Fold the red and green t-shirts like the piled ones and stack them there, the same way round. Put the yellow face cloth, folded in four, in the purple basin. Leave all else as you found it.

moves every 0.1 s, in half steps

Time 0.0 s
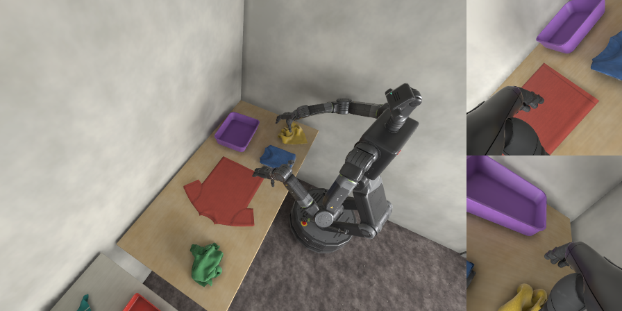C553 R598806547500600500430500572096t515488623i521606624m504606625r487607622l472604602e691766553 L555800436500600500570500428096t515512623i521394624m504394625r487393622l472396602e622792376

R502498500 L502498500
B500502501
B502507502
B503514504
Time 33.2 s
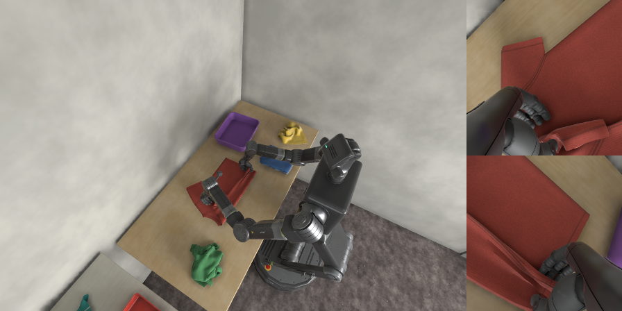C553 R534835474538589477424545546030t515524624i521569625m504569625r488570622l472572610e611798472 L479836420538589477576455454030t515476624i521431626m504430625r487430622l472428609e523787355

R482498512516500528500 L480496512518500528500
R478498514518500528500 L478498514518500528500
R476498514516500526500 L476498514516500528500
R474498514514500524500 L476496514514500524500
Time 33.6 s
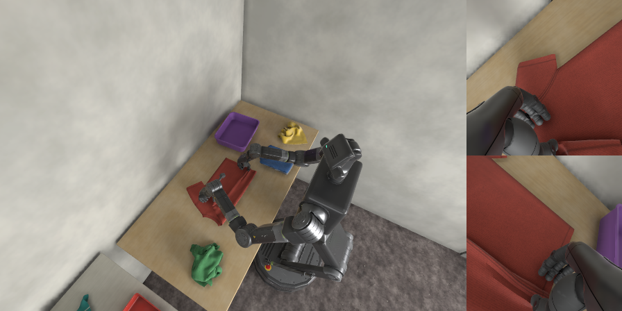C553 R528835478520597488417523550030t515524624i521569625m504569625r488570622l472572610e616800471 L473836423519597488583478449030t515476624i521431626m504430625r487430622l472428609e526791350

R474496516512500520500 L476494514512500520500
R474492516508500514500 L474490516510500516500
R472486518506500510500 L474486516506500512500
R472482516506500510500 L476482516504500508500
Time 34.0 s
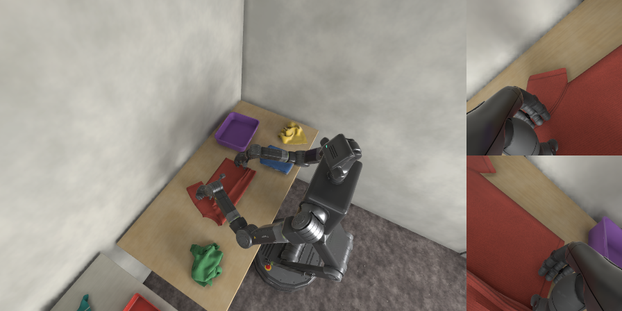C553 R522834482509599495415510551030t515524624i521569625m504569625r488570622l472572610e616800471 L467834427508600495585491448030t515476624i521431626m504430625r487430622l472428609e526791350

R474480514504500508500 L476480516504500508500
R476478514504500508500 L478478516504500508500
R474476514504500508500 L480476514504500506500
R476478514504500506500 L480476514504500506500
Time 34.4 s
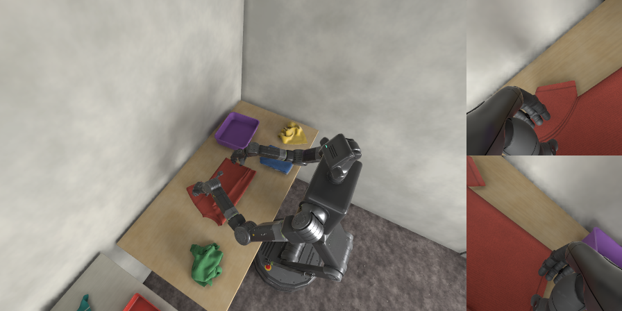C553 R516830486503600498414503552030t515524624i521569625m504569625r488570622l472572610e612798472 L461830431503600498585497448030t515476624i521431626m504430625r487430622l472428609e524789353

R478478514504500506500 L480478512504500506500
R486484508 L488484508
hold
R502498500
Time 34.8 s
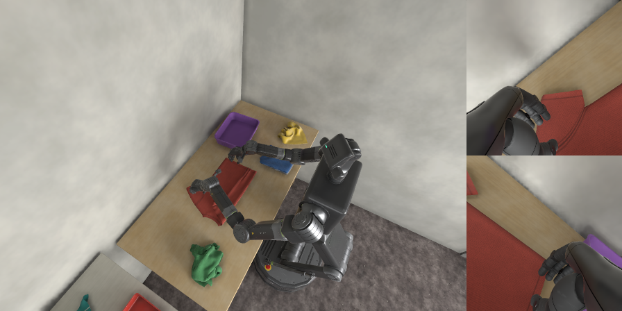C553 R512827488501600500414500552030t515524624i521569625m504569625r488570622l472572610e610797473 L458827433500600500585500448030t515476624i521431626m504430625r487430622l472428609e523787355

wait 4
R502500500
hold
hold
hold
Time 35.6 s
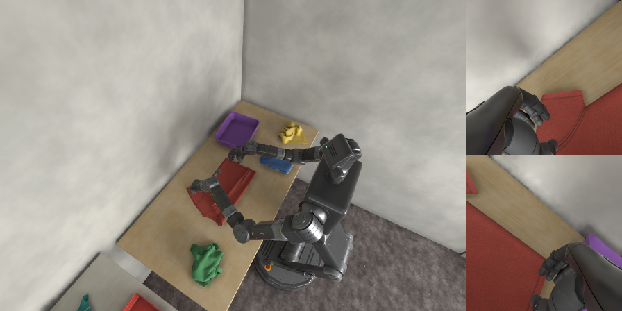C553 R512828488501600500414500552030t515524624i521569625m504569625r488570622l472572610e610797473 L458827433500600500585500448030t515476624i521431626m504430625r487430622l472428609e523787355

L520496492498502498500
L538492484496506496500
L544492478496508494500
L544492478496508494500
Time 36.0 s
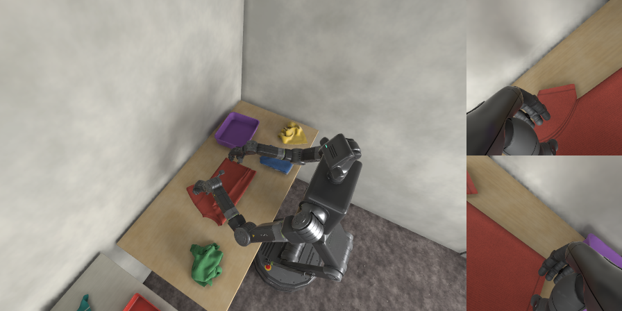C553 R512828488500600500414500552030t515524624i521569625m504569625r488570622l472572610e610797473 L464826430502600498583497445030t515476624i521431626m504430625r487430622l472428609e524789351

R502498500 L544494478494508492500
L544494478494510492500e500504474
L544494480494510492500
L544496480494510492500
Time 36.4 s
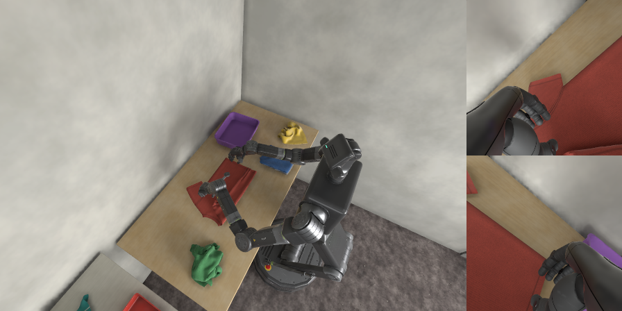C553 R512828488501600500414500552030t515524624i521569625m504569625r488570622l472572610e610797473 L474826425507600493579490440030t515476624i521431626m504430625r487430622l472428609e525791345

L544496480494510492500
L544496480494510490500
L546496480492512490500
L546498480492512490500
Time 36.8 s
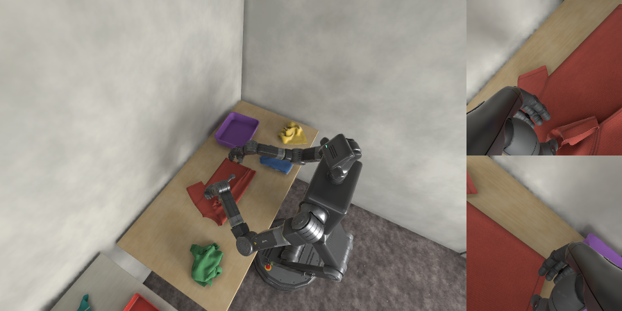C553 R512828488501600500414500552030t515524624i521569625m504569625r488570622l472572610e610797473 L483825420513598488573482434030t515476624i521431626m504430625r487430622l472428609e526793341

L544498480492512490500
L544498480492510490500
L544502480
L544506480498502498500
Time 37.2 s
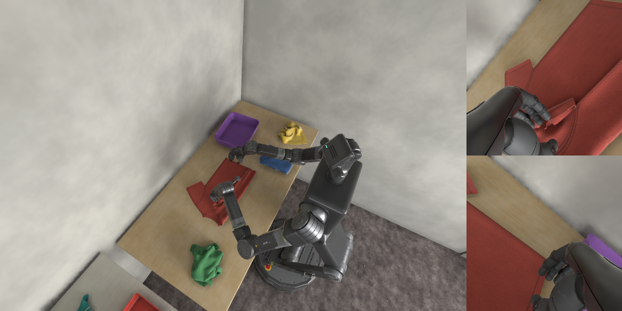C553 R512828488501600500414500552030t515524624i521569625m504569625r488570622l472572610e610797473 L493825416517597482568475431030t515476624i521431626m504430625r487430622l472428609e528794337

L544512480
L540518482
L528530488
L516536496
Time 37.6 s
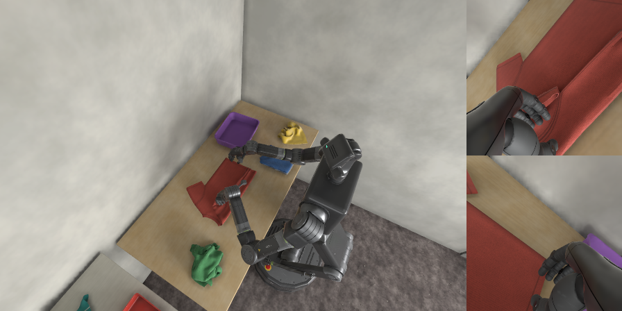C553 R512828488501600500414500552030t515524624i521569625m504569625r488570622l472572610e610797473 L501830412517597482567475430030t515476624i521431626m504430625r487430622l472428609e532797332

L498532506
L484524516
L472510524
L466502530
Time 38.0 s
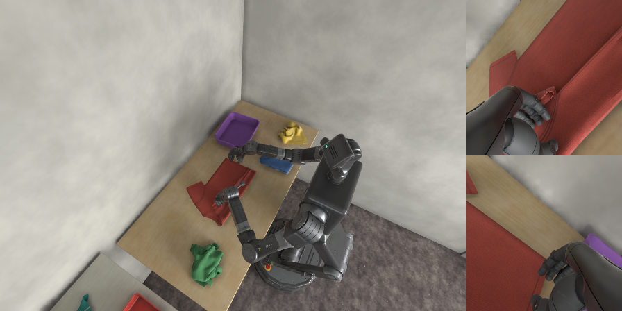C553 R512828488501600500414500552030t515524624i521569625m504569625r488570622l472572610e610797473 L498836415518597481567474431030t515476624i521431626m504430625r487430622l472428609e533798335

L464496532
L466496532
L466498532
L466498532
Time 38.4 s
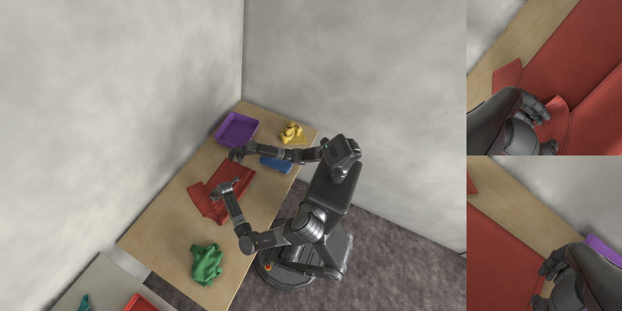C553 R512828488500600500414500552030t515524624i521569625m504569625r488570622l472572610e610797473 L490836422518597481567474431030t515476624i521431626m504430625r487430622l472428609e529795344

L466498532
L464498530
L464494526504492504500
L460490518508484508500
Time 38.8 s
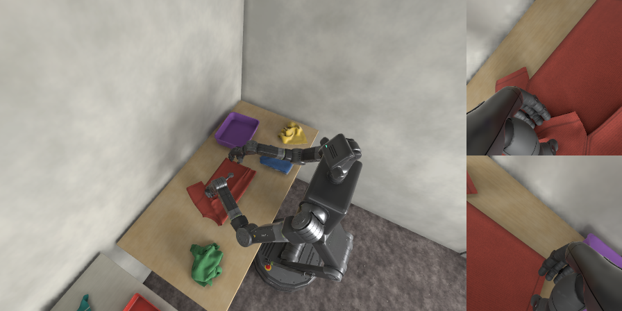C553 R512828488501600500414500552030t515524624i521569625m504569625r488570622l472572610e610797473 L482835429518597482569475432030t515476624i521431626m504430625r487430622l472428609e526791352

L458484512508482512500
L458480506508480512500
L460478504510480512500
L460478504510480512500
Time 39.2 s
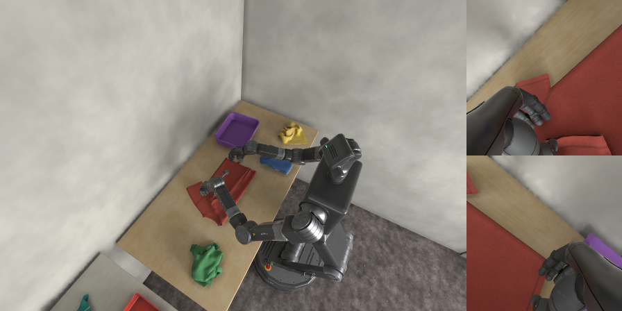C553 R512828488500600500414500552030t515524624i521569625m504569625r488570622l472572610e610797473 L473832432512599491580485441030t515476624i521431626m504430625r487430622l472428609e525790354

L458480504508484512500
L456484506506488510500
L456486508506492510500
L458486510506498510500
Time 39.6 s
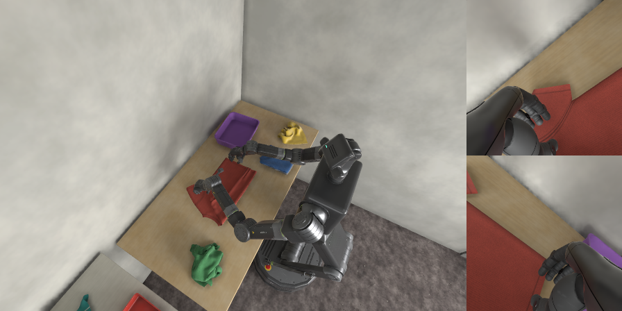C553 R512828488501600500414500552030t515524624i521569625m504569625r488570622l472572610e610797473 L463829434505600497586494449030t515476624i521431626m504430625r487430622l472428609e524787356

L458488508504500508500
L460490508504500508500
L474494506504500506500
hold
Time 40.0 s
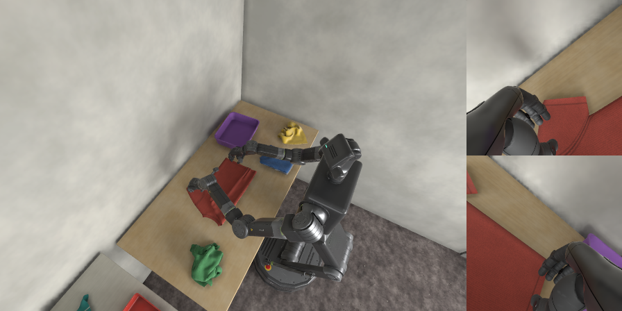C553 R512828488501600500414500552030t515524624i521569625m504569625r488570622l472572610e610797473 L454827436500600500586500449030t515476624i521431626m504430625r487430622l472428609e522784359

hold
hold
B501501500
B509501500
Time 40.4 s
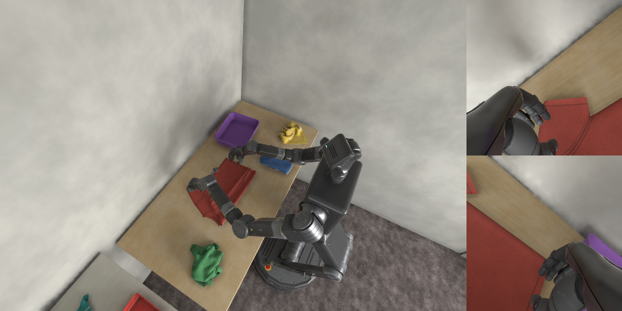C553 R512828488500600500414500552030t515524624i521569625m504569625r488570622l472572610e610797473 L454827436500600500586500448030t515476624i521431626m504430625r487430622l472428609e522784359

B521500500
B530500500
B530500500
B520500500
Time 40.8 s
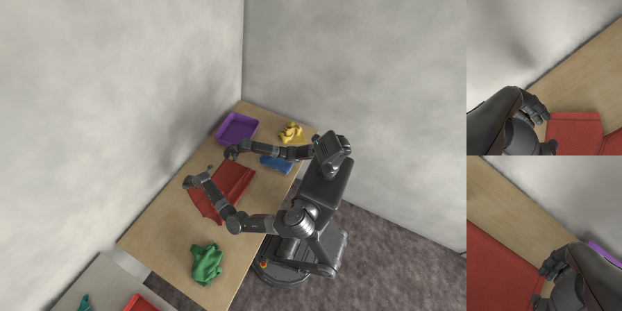C553 R503828494501600500414501552030t515524624i521569625m504569625r488570622l472572610e601797478 L444828442500600500586500449030t515476624i521431626m504430625r487430622l472428609e512784365

hold
hold
hold
L502496498
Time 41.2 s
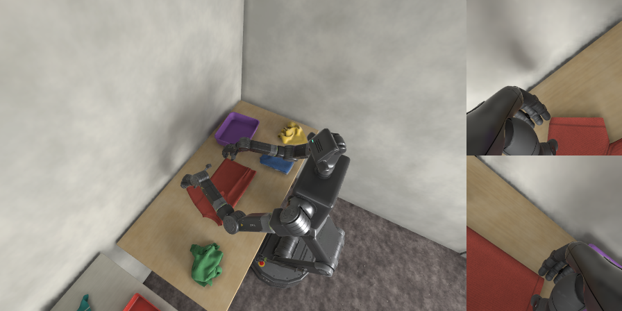C553 R503827494500600500414500552030t515524624i521569625m504569625r488570622l472572610e600797479 L444827442499600501586501448030t515476624i521431626m504430625r487430622l472428609e511785365

hold
hold
hold
hold
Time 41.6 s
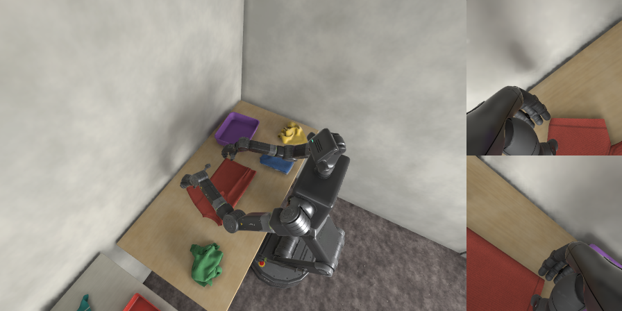C553 R501828495501600500414501552030t515525624i521569625m504569625r488570622l472572610e599797479 L443828443500600500586500448030t515476624i521431626m504430625r487430622l472428609e511784366

hold
hold
R494504504 L496504502
R486510508 L492512508
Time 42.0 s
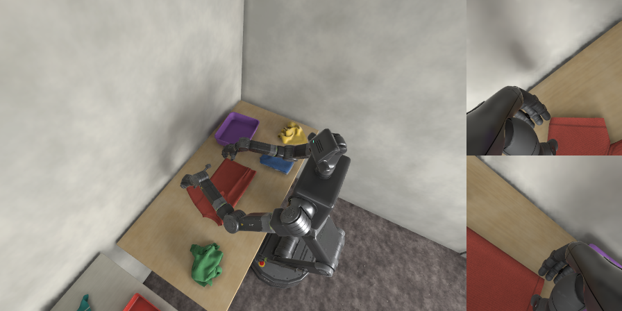C553 R501828495501600500414500552030t515525624i521569625m504569625r488570622l472572610e599797479 L443828442500600500586500449030t515476624i521431626m504430625r487430622l472428609e511784366

R484512508 L492514510
R486514506 L492514506
R488514506 L492514506
R488514506 L494516506500500500500
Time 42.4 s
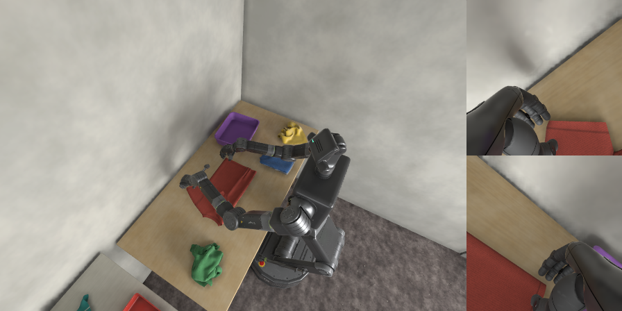C553 R498832497501600500414501552030t515524624i521569625m504569625r488570622l472572610e596796479 L441832444500600500586500448030t515476624i521431626m504430625r487430622l472428609e511782369

R494518504 L498520502
R498520502 L500522500
R502522500 L502522498
R502520498 L502518500
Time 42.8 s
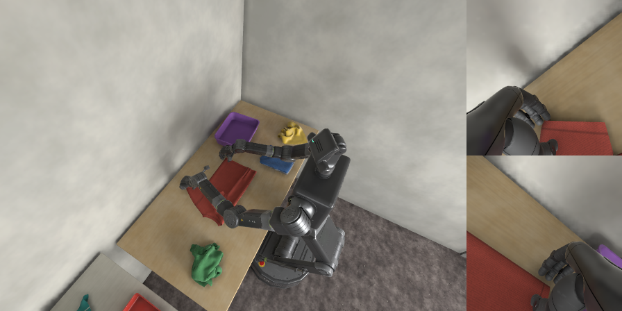C553 R496836498501600500414500552030t515525624i521569625m504569625r488570622l472572610e596796478 L440836445500600500586500448030t515476624i521431626m504430625r487430622l472428609e511782371

R502512498 L502512498
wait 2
L502498498
hold
L502498500
hold
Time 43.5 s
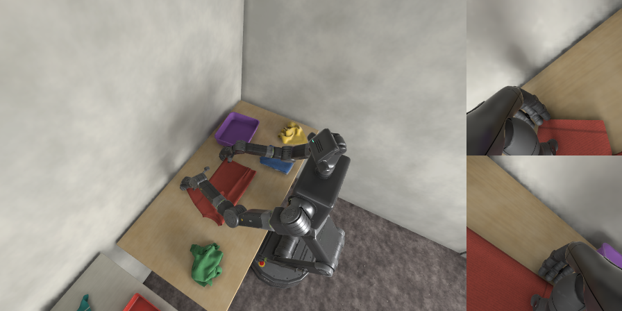C553 R496838497500600500414500552030t515525624i521569625m504569625r488570622l472572610e596797477 L440838445500600500586500448030t515476624i521431626m504430625r487430622l472428609e512782372

L502496500
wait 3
R502500498 L502500498
R502502498 L502502498
R502504498 L502502500
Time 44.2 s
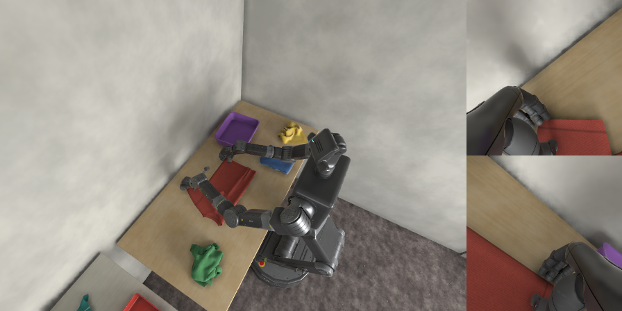C553 R497839497501600500414500552030t515524624i521569625m504569625r488570622l472572610e596797477 L440839445500600500586500449030t515476624i521431626m504430625r487430622l472428609e512782372

R500504500 L502502500
R500504500 L502504500
R502504500 L502504498
R502504498 L502506498
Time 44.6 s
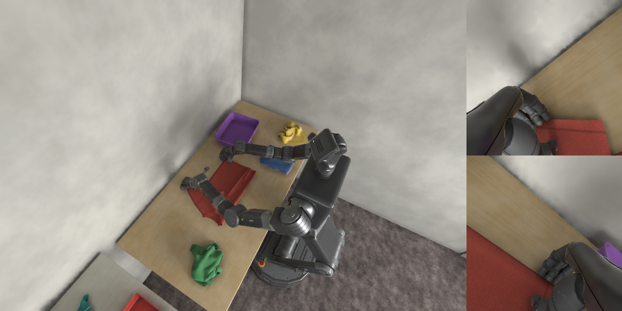C553 R496839497500600500414500552030t515524624i521569625m504569625r488570622l472572610e596797477 L441839445500600500586500448030t515476624i521431626m504430625r487430622l472428609e512782372

R502506500
Rt501500501
Lm500500501
Rt501500501
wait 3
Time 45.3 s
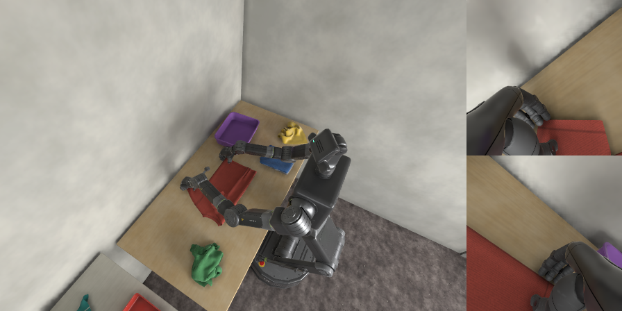C553 R496839497500600500414500552030t515524625i521569625m504569625r488570622l472572610e595797477 L440839445500600500586501448030t515476624i521431626m504431625r487430622l472428609e512782372

hold
R502506498t500506500i500496500m500495500r500495500l500495500 Lt501495500i500506500m500505500r500506500l500505500
hold
Ri500496500m500495500r500495500l500495499 Lt500495500i500506500m500505500r500506500l500505500
R502506500t501507499i500496500m500495500r500495500l500494499 Lt500495500i500506500m500505500r500506500l500505500
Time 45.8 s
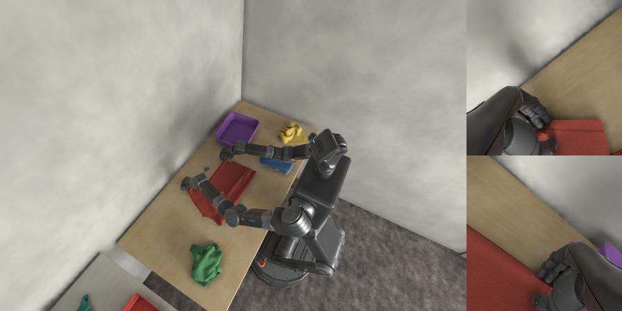C553 R496839497501600500414501552022t514528625i521565625m504564625r488564622l472566609e595797477 L441839445500600500586500448021t515473624i521437626m504436625r487436622l472433609e512782372

R502504500i500496500m500495500r500495500l500494500 Lt500495500i500506500m500505500r500506500l500505500
Rt501506499i500496500m500495500r500495500 Lt500495500i500506500m500505500r500506500l500505500
Rt500505500i500496500m500495500r500495500l500495500 Lt500494500i500506500m500505501r500506500l500505500
R502504500i500496500m500495500r500495500l500494500 Lt500494500i500506500m500504501r500506500l500505500
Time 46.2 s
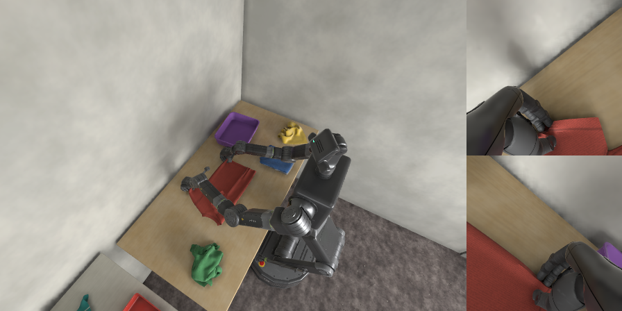C553 R496839497500600500414500552012t515533624i521560625m504558625r488558622l472559609e595797477 L441839445500600500586500448011t514469625i521444626m504443625r487444622l472440609e512782372

R502506500t500504500i500496500m500495500r500495500l500494500 L502504498t500493499i500507499m500505500r500506500l500505500
Rt500506500i500495500m500495500r500495500l501495500 Lt501493500i500507499m500506500r500506499l501505500
Ri500495500m500495500r500495500l501494500 Lt501493500i500506499m500505500r500506499l501505500
R502506500t500507500i500495500m500495500r500495500l500494500 L500506498i500505499m500505500l500505500
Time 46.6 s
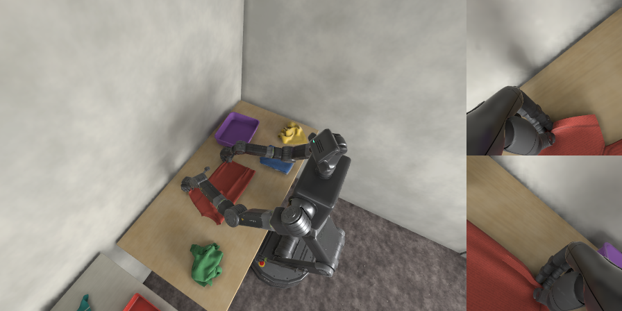C553 R496839497500600500414500552003t514535625i521555625m504552625r488552622l472552610e595797477 L441839445500600500586500448000t514464626i521450626m504449626r487451621l473446609e512782372

Rt501502499i500495500m500495500r500494500 Lt501492499m500505500l500505500
R502506502i500495500m500495500 Lt502484495i499508497m500504498l500504500
Ri500494499 Lt503471488i498514493m501507496
R502504500t501509498i500496499m500498499 L502506496t505462481i497520490m501509494
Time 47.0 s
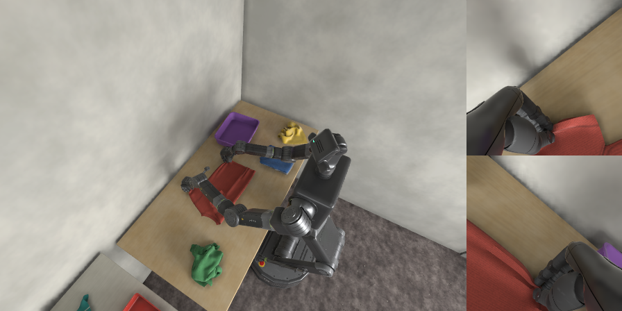C553 R496839497500600500414500552000t515534625i521551626m504548626r488547622l472549609e595797477 L441839445500600500586500448000t514463626i520451625m504452625r487453621l472450609e512782373

Rt502522493i499491496m501495497 Lm501509495l500501500
Rt504534486i499485493m501492495 L500504496
R504506498t504537482i498483491m501490494 L500504496
Rt505537483i500483492
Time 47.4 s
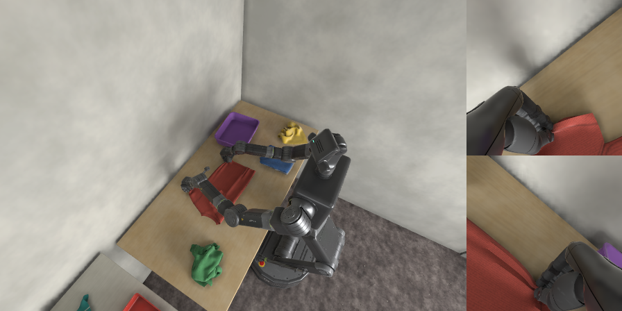C553 R496839497500600500414500552000t514537625i519551626m502549626r488547622l472549609e595797477 L441839445500600500586500448000t514462625i521450626m503452625r487453621l472451609e512782372

hold
hold
hold
L502506498
hold
hold
hold
R502506500
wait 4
R504498500502502504500 L504484494502500502500
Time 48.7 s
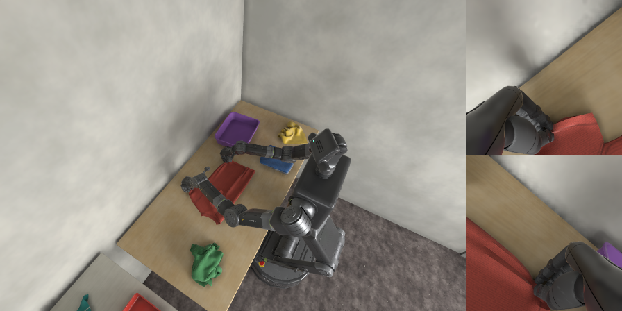C553 R496839497500600500414500552000t516539625i521553626m502546624r488547622l472549609e596797477 L441839445500600500586500448000t514462625i521450626m503452625r487453621l472451609e512782372

R506490498504502508500 L510464492504500506500
R508484496506500510500t503534483i498479490m502492496 L514452490504500510500
R512480494506500510500 L522450488504500510500
R512480494504500510500i498478490 L526454484506500508500
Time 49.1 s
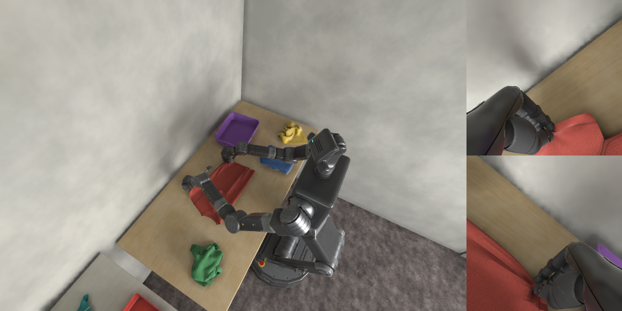C553 R497837497494600504415493552000t517541624i522554627m503545624r488547622l472549609e600799477 L443831444494600503585507448000t514461625i521450625m503452625r487453621l472451609e513787365

R512482494504500510500 L528458482506500508500
R512484492506500508500 L530462482504500508500t505465483
R514486492506500506500 L534466480504500508500
R514486492504500508500 L538470478504500506500
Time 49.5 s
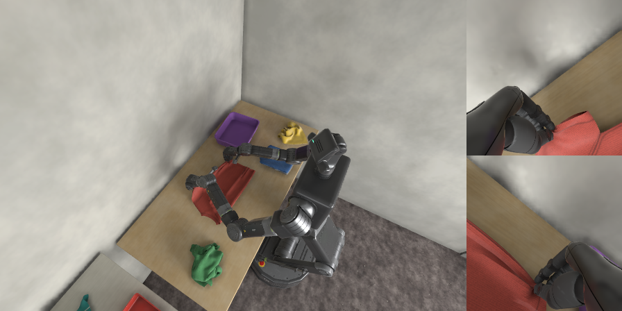C553 R500833495488599508415486551000t516541624i521554627m503545624r488547622l472549609e604801476 L449823440488599507585514449000t514460625i522450626m503451625r487453621l472451609e516792356

R516486490504500508500 L540474476504500506500
R516488490504500508500 L540476476504500508500
R518490490504500506500 L542480474504502508500
R516490492504500506500 L542482474504502506500
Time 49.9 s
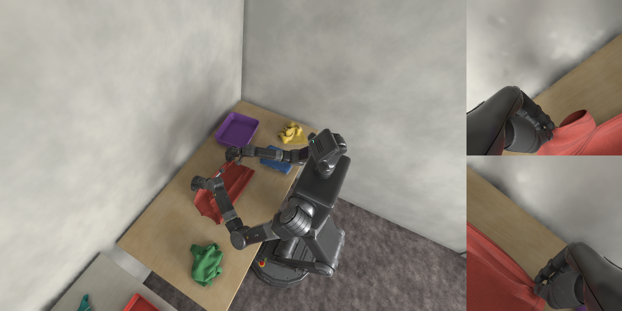C553 R503831494482598511416479551000t516541624i521554627m503545624r488547622l472549609e609803475 L457818435482598510584521449000t514459624i522449626m503451625r487453621l472451609e520796348

R516492490504500506500 L542486474504500506500
R516494490504500506500 L542490476504500506500e520514462
R518496490504500508500 L546494474504500506500e522512460
R518496490504500508500 L546498474502500506500
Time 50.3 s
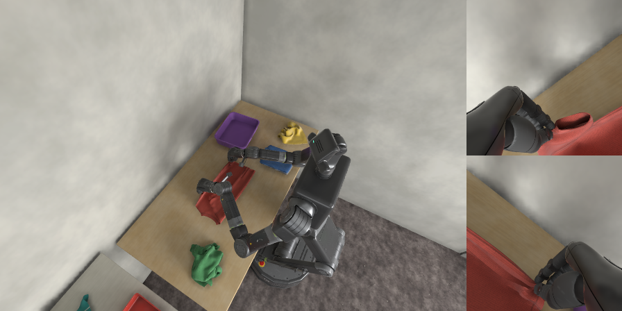C553 R506830492478597514418474550000t516541624i521554627m503545624r488547622l472549609e614805474 L466816429478597514583526450000t513459624i522449626m503450626r487453621l472451609e524799340

R518498490504500506500 L546500474504500506500
R518500490504500506500 L544502474504500506500
R516500490504500508500 L544504474504500508500
R516500490504500508500 L544508474504500508500
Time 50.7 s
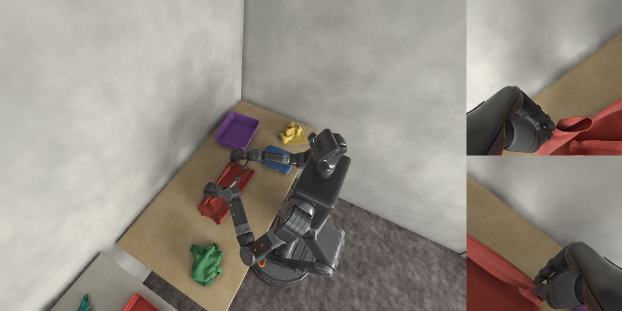C553 R509830490473595516419468549000t516541624i521554627m503545624r488547622l472549609e620806472 L476816423473595517581532451000t514458624i522449626m503450626r487453621l472451609e532803331

R516500490504500508500 L542510474504500508500
R516504490504500508500 L540516476504500508500
R516508492506500508500 L540522478504500508500
R514510494506500508500 L536528478504500508500
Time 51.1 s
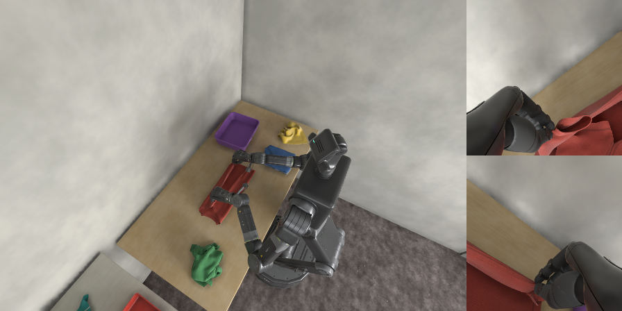C553 R512831488467592520421462548000t516541624i521554627m503545624r488547622l472549609e626808469 L484820418467592520579538452000t513458624i522449626m503450626r487453621l472451609e541805323

R512512494506500508500 L532534480504500508500e542504464
R510514494506500510500 L526538484506500508500e542504468
R508514494506500510500 L522544486506500510500e546504474
R506516496504500510500 L518546490506500510500e546506482
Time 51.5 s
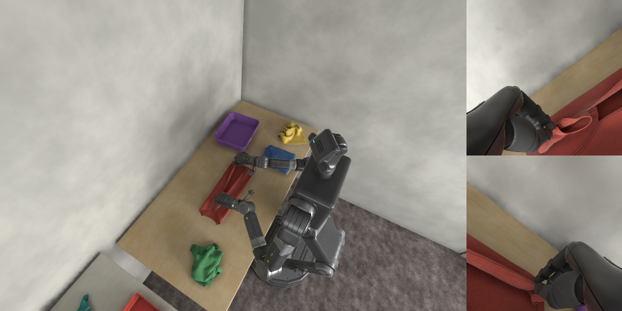C553 R514833486461589524424454546000t516542624i521554627m503545624r488547622l472549609e630809465 L490828414461589524576545454000t513458624i522449626m503450626r487453621l472451609e550806316

R504516498504502508500 L514544494506500508500e540506490
R502512500504502506500 L506528496
R500504500502500502500 L500510500500500502500
hold
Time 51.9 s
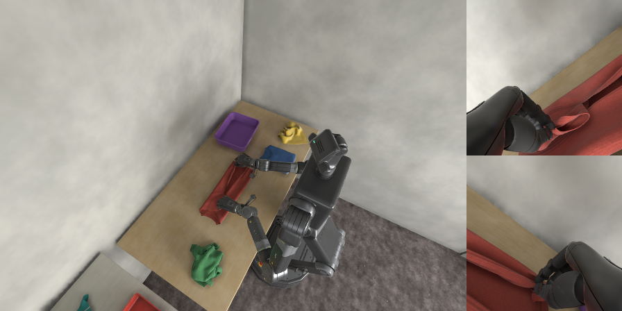C553 R515836486457586526426450545000t516542624i521554627m503545624r488547622l472549609e632811461 L492834413458587526574550455000t513458624i522449626m503450626r487453621l472451609e556807315

L500500502
R500500500
hold
L498500500
L498500502
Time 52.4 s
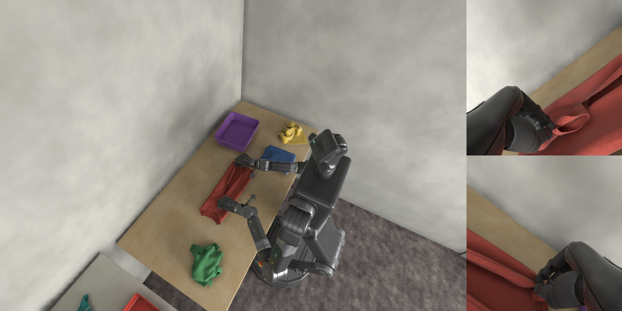C553 R515836486457587526426450545000t517542624i521554627m503545624r488547622l472549609e632810461 L492834414458587526574550455000t513458624i522449626m503450626r487453621l472451609e556807315

hold
L498500502
hold
hold
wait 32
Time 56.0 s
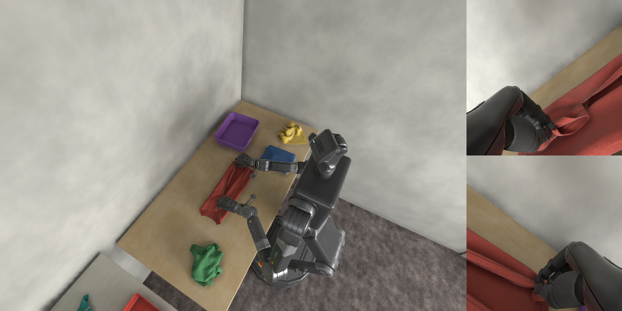C553 R515836486457587526426450545000t516542624i521554627m503545624r488547622l472549609e632810461 L492834414458587526574550455000t513457624i522449626m503449626r487453621l472451609e556807315

R498498502498500496500t502529485i498479491m502495497r500502500l500501500 L498498502498500496500t506472486i497519491m502509495r500499501l500498500
R498498502496498494500t500513494i499492496m501504500r499509501l499506501e494492522 L498498504496500494500t504488494i499503498m501499498r500491501l499493501
R498498502494498492500t499492499i500508499m500518502r499518501l499517501 L496498506496500492500t502509500i499489500m501489500r499484501l499483501
R498498502494500492500t498482500i499514499m500521501r500519500l500520500 L496498508496500492500t501519501i499483501m501486500r500481501l500481500
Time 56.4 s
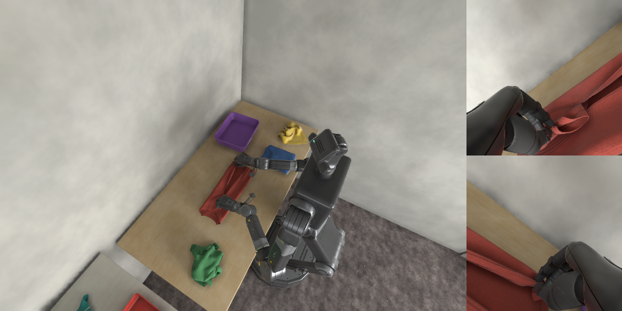C553 R515836486461589523424455546000t517541623i521558626m504554625r487559623l471559610e631809464 L491834414462589524576545454001t514459623i521444626m504443626r487442622l471440610e553807316

R498498502496500492500t498479501i499516499m500519501r501514500l501514499 L498496506494500492500t502522501i499483500m501487499r501489500
R498498500496500492500t499486501i500510499m501512500r501508499 L498496506496500492500t501514500i500489499m500489499r501492499
R498498500494500490500t500496500m500505500l501504499 L496496506496500492500t500504500i500496499m500494500l501496500
R498498502494500492500i500499500 L496496506496500492500i500500499m500497500
